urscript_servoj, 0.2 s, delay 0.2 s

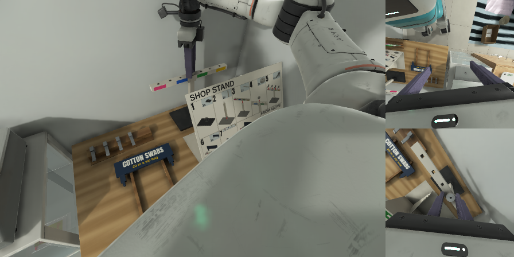R joints 101 56 -98 64 -85 94 -22, 537 -466 233, 0 -1 -100, 51 -86 1, 36. L joints 153 39 -112 104 140 -100 60, 329 174 462, 0 0 -100, 0 100 0, 128. Torso joints 390. Base. Head -46 50. Camera 124 -55 575, 45 -46 -76, -72 -70 0
servoj([1.7671, 0.9769, -1.7060, 1.1233, -1.4904, 1.6393, -0.3880]) # right
rq_move(183) # right
servoj([2.6637, 0.6839, -1.9466, 1.8227, 2.4430, -1.7417, 1.0525]) # left
rq_move(0) # left
set_torso([0.390])
set_base([0.000, 0.000, 0.0000])
set_head([-0.7970, 0.8675])

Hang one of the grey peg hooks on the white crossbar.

servoj([1.7794, 0.9712, -1.7018, 1.1100, -1.4880, 1.6578, -0.3914]) # right
rq_move(182) # right
servoj([2.6640, 0.6850, -1.9465, 1.8236, 2.4430, -1.7418, 1.0526]) # left
set_base([0.000, 0.000, 0.0002])
